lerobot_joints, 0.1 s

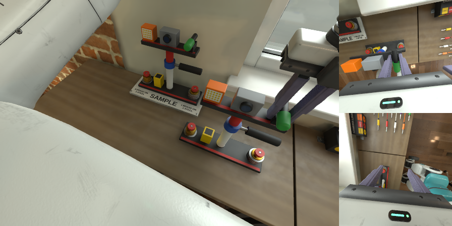R joints 114 58 -85 119 -65 106 -27, 349 -240 287, 0 0 -100, -100 -4 0, 90. L joints 111 -4 -95 74 112 -90 80, 425 -90 236, 0 0 -100, 5 -100 0, 25. Torso joints 315. Base. Head 28 54. Camera 134 34 514, 52 27 -81, 47 -88 0
{"right_j1.pos": 114.5, "right_j2.pos": 57.8, "right_j3.pos": -84.7, "right_j4.pos": 119.1, "right_j5.pos": -64.9, "right_j6.pos": 105.8, "right_j7.pos": -26.9, "right_grip.pos": 71, "left_j1.pos": 110.9, "left_j2.pos": -4.3, "left_j3.pos": -95.0, "left_j4.pos": 73.6, "left_j5.pos": 111.7, "left_j6.pos": -89.7, "left_j7.pos": 79.7, "left_grip.pos": 20, "t1.pos": 314.9, "forward.pos": 0.0, "left.pos": 0.0, "turn_left.pos": 0.0, "pan.pos": 27.9, "tilt.pos": 54.0}

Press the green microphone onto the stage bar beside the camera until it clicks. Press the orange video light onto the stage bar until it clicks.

{"right_j1.pos": 114.5, "right_j2.pos": 57.8, "right_j3.pos": -84.7, "right_j4.pos": 119.1, "right_j5.pos": -64.9, "right_j6.pos": 105.8, "right_j7.pos": -26.8, "right_grip.pos": 71, "left_j1.pos": 110.9, "left_j2.pos": -4.2, "left_j3.pos": -95.0, "left_j4.pos": 73.7, "left_j5.pos": 111.6, "left_j6.pos": -89.6, "left_j7.pos": 79.8, "left_grip.pos": 29, "t1.pos": 315.3, "forward.pos": 0.0, "left.pos": 0.0, "turn_left.pos": 0.0, "pan.pos": 27.9, "tilt.pos": 54.0}
